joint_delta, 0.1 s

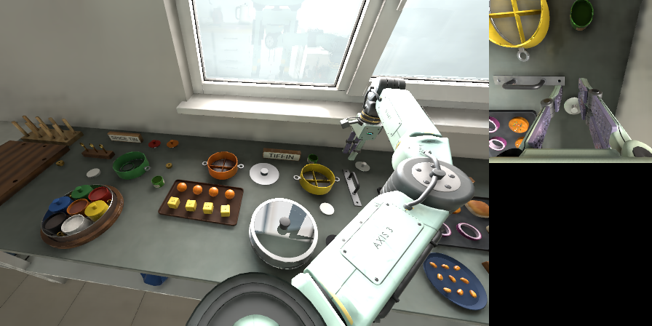R joints 53 99 -92 49 -82 95 -95, 824 -323 84, 0 0 -100, 100 1 0, 28. Torso joints 620. Base. Camera 237 12 552, 70 10 -70, 14 -99 0

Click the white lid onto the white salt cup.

R500500500501500500501500 B503476500
